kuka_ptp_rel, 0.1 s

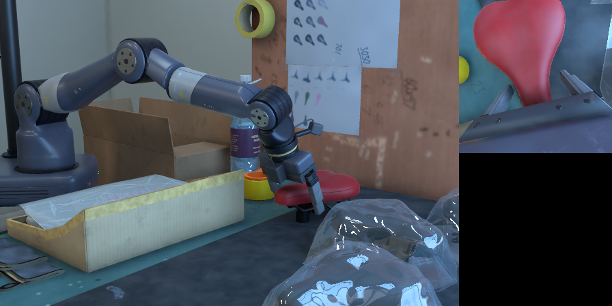R joints 37 77 23 23 76 100, 667 -353 836, 31 24 -92, 62 -79 0, 100. Torso joints 456. Camera 461 -1511 1186, 5 98 -21, 100 -5 -1

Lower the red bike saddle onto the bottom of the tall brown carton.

PTP_REL {A1 -0.28, A2 0.67, A3 -0.27, A4 0.02, A5 -0.48, A6 0.10}
